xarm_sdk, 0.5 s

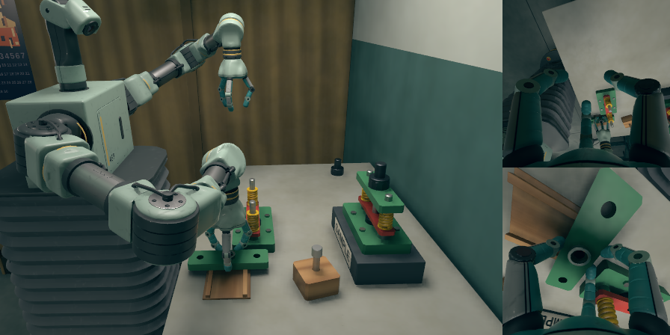R 399 -169 30, 0 0 -100, 0 100 0, 50, tips 0 -43 147, 20 20 143, -18 20 143. L 403 312 289, 0 0 -100, 96 29 0, 62, tips 0 39 146, 34 -19 146, -34 -20 147. Base. Camera 464 -913 563, -1 92 -38, 100 0 -3
right.set_servo_cartesian([398.8, -168.7, 30.0, -179.9, -0.1, -180.0])
right.set_gripper_position(297)
right.move_thumb(0.0, -42.8, 146.6)
right.move_index(19.7, 20.3, 143.3)
right.move_middle(-18.4, 20.3, 143.1)
left.set_servo_cartesian([403.3, 312.5, 289.3, -180.0, 0.0, 106.7])
left.set_gripper_position(371)
left.move_thumb(0.0, 38.8, 146.3)
left.move_index(33.9, -19.4, 146.4)
left.move_middle(-34.0, -19.6, 146.8)
base.move(0.0, 0.0, 0.0)

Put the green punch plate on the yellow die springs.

right.set_servo_cartesian([401.6, -161.0, 112.3, -179.7, 0.0, -173.7])
right.set_gripper_position(208)
right.move_thumb(0.0, -6.0, 133.3)
right.move_index(19.1, -8.1, 136.8)
right.move_middle(-16.8, -10.2, 135.5)
left.set_servo_cartesian([403.7, 310.9, 289.5, -180.0, 0.0, 106.7])
left.set_gripper_position(372)
left.move_thumb(0.0, 39.4, 146.5)
left.move_index(33.7, -19.6, 147.0)
left.move_middle(-34.1, -19.5, 146.8)
base.move(0.1, -0.2, 0.0)
